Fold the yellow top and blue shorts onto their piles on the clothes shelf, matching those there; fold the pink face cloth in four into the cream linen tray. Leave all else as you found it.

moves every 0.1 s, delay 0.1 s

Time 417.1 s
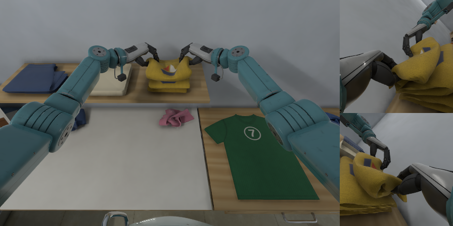C550 R515593398449576540440435547001t513542625i521558625m504559626e569571301 L483593398551577540440564453003t515459622i521441625m504442625e431572300 E500550

hold
hold
L498501500500500500500
Rt504523491 Lt502486495
R502498499t503513495i500493497m500496497 L498500499t501493497i499506497m500502498
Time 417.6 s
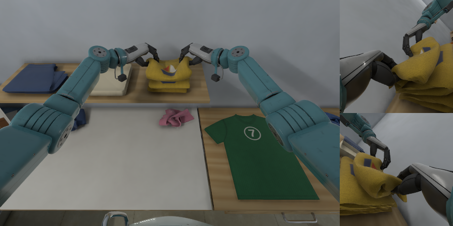C550 R515593398449576540440436547001t513542625i521558625m504559626e570572301 L483593398550577540440564453003t515459622i521441625m504441625e430573300 E500550

R503497499t502494499i500505500m500506499 L497498498t500508501i500495500m500493500
R504496498t502480499i500513500m500512499 L496497498t500518502i500488500m500487500
R504496498t501477500i500514501m500513500 L495497498500501500500t500520502i500488500m501488500
R505496497500499500500t500483500i500510500m500508500 L495497497t500516501i500491500
R507497497t500494500i500503500 L493496497t499511500i500497500
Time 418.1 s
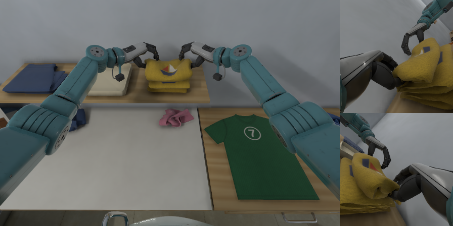C550 R517591397449577540440436547032t515524624i521571626m504571625e572572300 L482592397550577540439564453032t516475624i521429625m504429625e429574300 E500550

R509497497500498500500 L490497497500501500500t499507500
R511498497 L489498497500502500500
R512498497 L489498497t500502501
R511499497499499500500 L489499497t500497500
R511499497 L488499497499501500500t501492500i500503500m500501500
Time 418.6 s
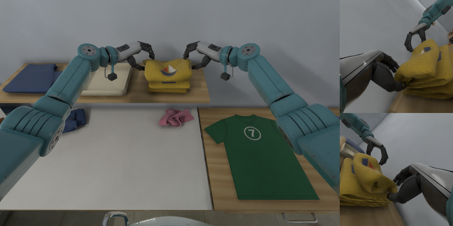C550 R522590396449577539439436546036t515521624i521572625m504573625e576573299 L477590396551577539439564454042t515484624i521427625m505427625e425574299 E500550

R511499497500499500500 L488499497t501485498i500508499m500504499
R511500496e511500497 L489499497500501500500t500499500i500500501m499500500
R511499496500499500500e511499498 L490499496t499503501i500497501
R511497496500499500500 L490498495500501500500t499505501m500498501
R510497496 L489497495500501500500
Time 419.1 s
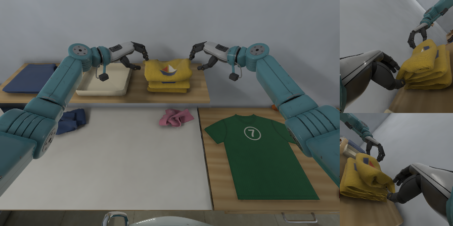C550 R528589394448577537438436545036t515521624i521572625m504573625e580572298 L471590394552577538438564455035t515478624i521429626m504428625e421574297 E500550

R511497495500499500500 L489497495500501500500
R510496495 L490496495
R509495495500499500500 L491496495500501500500
R508495495 L492495495
R507494494 L493494495
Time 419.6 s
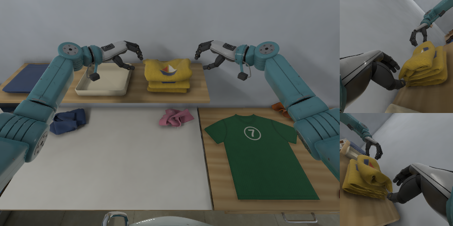C550 R533587391448577537437436544036t515521624i521572625m504573625e585573296 L466588391552577537437564456036t515479624i521428626m504427625e417575295 E500550

R506494494 L494493494
R505493495 L495492494e489499496
R504493496 L496493495
R503493496 L497493496
R502494496 L498494497
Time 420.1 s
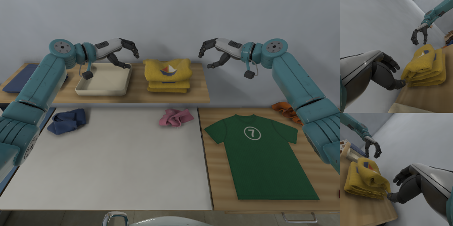C550 R535584389448577537437436544036t515521624i521572625m504573625e589573294 L463584389552577537437564456036t515479624i521428626m504427625e412575293 E500550

R502495497 L498495498
R501496498 L499497498
L500498499
hold
hold
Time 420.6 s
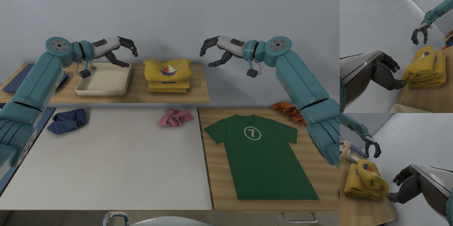C550 R536582387448577537437436544036t515521624i521572625m504573625e591573293 L462582387552577537437564456036t515479624i521428626m504427625e410575293 E500550

hold
Lt505498500i500495500
Lt528486498i501482500m500488502
Lt548465486i503452489m500468503
Lt546447469i504443479m500436488
Lt520438457i504456477m500437477
Lt494450462m500456474
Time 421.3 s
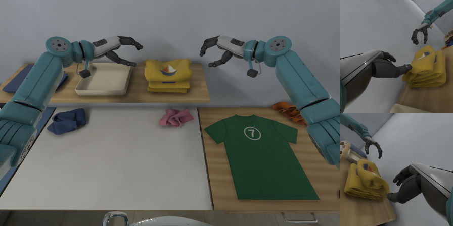C550 R536582388447577537437436544036t515521624i521572625m504573625e591573293 L462582387552577537437564456046t564447612i524382617m504390628e410575293 E500550

Lt485472479i501492493
Lt488489493i501494493
Lt494496498
Rt504502500i501504500 Lt496497499
Rt529516498i502523499m500513503 Lt498499500
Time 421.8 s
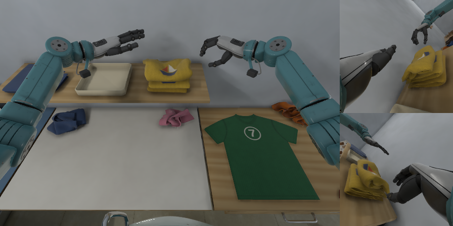C550 R536582388447577537437436544036t515521624i521572625m504573625e591573293 L462582387552577537437564456030t558397575i527358598m504347602e410575293 E500550

Rt548536485i503546491m500539502
Rt546554468i504554481m500558492
Rt519561457i503541478m501558478
Rt491551462i502522484m501536481
Rt484529479i501509492
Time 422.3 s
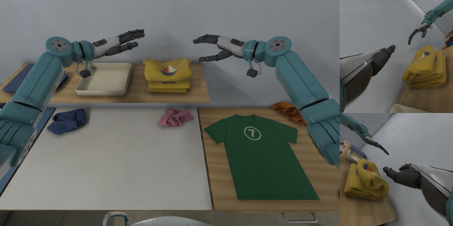C550 R536582388447577537437436544041t572575595i525631609m504632619e591573293 L462582387552577537437564456030t555396575i527357597m504347602e410575293 E500550

Rt488511492i501507493m500509492
Rt495503500m500506493
R499500499500501500500 L501500499500499500500
R496500498499503499500 L504500498499497500500
R492501497499506499500 L508501497499494501500
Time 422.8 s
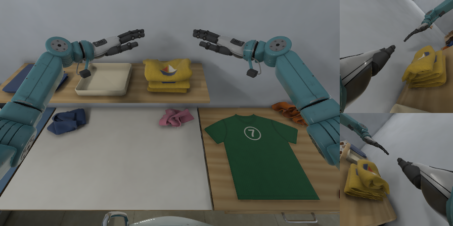C550 R536582387448577537437436544029t556604574i527643597m505652603e591573293 L462582387552577537437564456030t555396575i527357597m504347602e410575293 E500550

R488501496499508499500 L512501496498492502500
R486503496498510498500 L515502495498490502500
R484504496498511498500 L517503495498488502500
R483505496498512498500 L518505496498488502500
R482506496497513498500 L518506497498487502500
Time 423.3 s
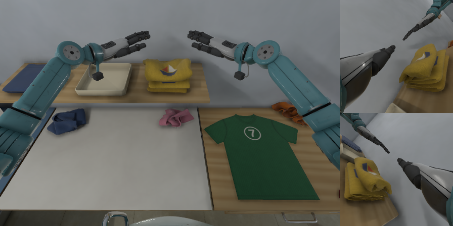C550 R530583386456580542443439555029t556604575i527643597m505653602e595575290 L469583385543580542443560444030t556396575i527357597m504347602e408578289 E500550

R482507497497513498500 L518507497498487501500
R483508498498513498500 L516507498498487502500
R484509499498513498500 L515508499497487502500
R486509499498514498500 L514508500497486502500
R487510500498514498500 L514509500498486502500
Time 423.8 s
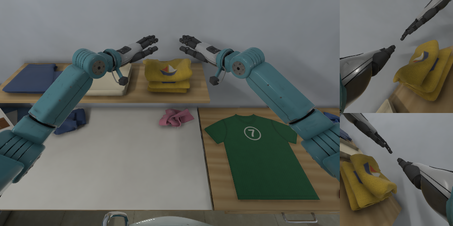C550 R522586385468583546454444569029t556604575i527643597m505653602e589580290 L476587384532583547454556431030t556396575i527357597m504347602e413584288 E500550

R488512502497514498500e475513500 L513512501498487502500
R488513503498513499500e476510501 L511514502498487501500
R490514503498511499500e478510500 L509514503498488501500
R493512502498509499500 L508512503498491501500e517504501
R495510502499507499500 L506510503498493501500e509499502
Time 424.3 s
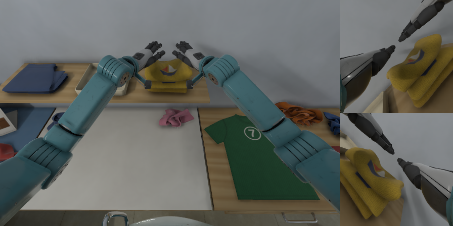C550 R516593385482586548472448581029t556604575i527643597m505653602e577586290 L483593385517586549473552419030t556396575i527357597m504347602e427590287 E500550

R496506502500504499500 L503506502499496501500e504498502
R498503501500502499500
hold
hold
hold
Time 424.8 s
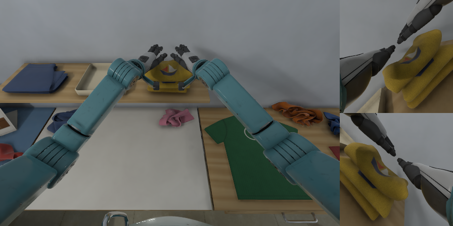C550 R514596386487586549477450583029t556604575i527643597m505653602e572588290 L484596386513587548478550416030t556396575i527357597m504347602e429590288 E500550

R500502500 L500502500
R500505500 L500505500e497499500
R500507500 L500507500e496499500
R500506500 L500506500e496499500
R500506500 L500506500500499500500e497500500
R500506499 L500506500e498500500
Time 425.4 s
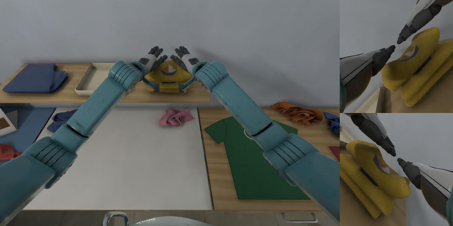C550 R515598386487586549477450583029t556604575i527643597m505653602e572589289 L484598386513587548478550416030t556396575i527357597m504347602e428590288 E500550

R500506499 L500506500
R500506500 L500505500
R500506500499500500500 L500506500
R499506500 L500506500
R500506500 L500506500
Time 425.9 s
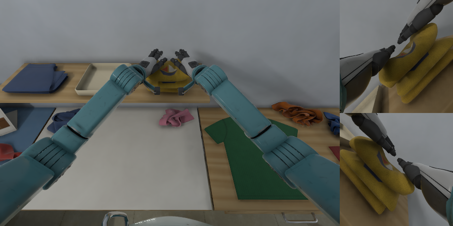C550 R515601386487587548477450584029t556604575i527643597m505653602e572590288 L484601386513587548478550416030t556396575i527357597m504347602e428590288 E500550

R500506500 L500506500
R500505500 L500506500
R500506500 L500506500
R500506500 L500506500501500500500
R500506500 L500506500
